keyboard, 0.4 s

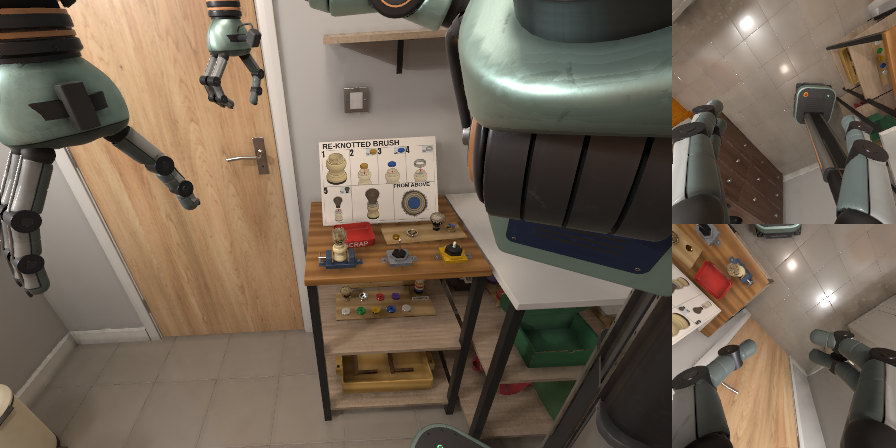R -207 133 710, -3 100 -1, -56 -3 -83, 55, tips 0 -38 141, 12 34 136, -12 34 136. L -216 159 264, 0 100 0, 56 0 83, 126, tips 0 75 145, 12 -74 147, -12 -74 147. Base. Camera 636, -3 53 85, 100 5 0

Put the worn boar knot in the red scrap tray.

R> a5 f19 w8 k1 q1 j1 thumb 0 -1 -1
